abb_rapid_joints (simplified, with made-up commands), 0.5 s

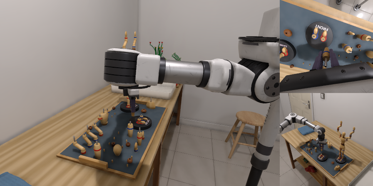R joints -27 96 99 105 85 80 73, 682 -209 117, -2 -1 -100, -50 86 0, 21. Torso joints 670. Base. Camera 395 523 486, 30 -89 -34, -94 -33 1
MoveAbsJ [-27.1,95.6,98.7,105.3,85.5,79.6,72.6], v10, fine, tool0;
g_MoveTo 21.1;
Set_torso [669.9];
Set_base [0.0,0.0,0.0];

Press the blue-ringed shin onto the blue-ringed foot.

MoveAbsJ [-19.4,94.6,99.2,104.3,86.0,78.8,65.8], v150, fine, tool0;
g_MoveTo 0.0;
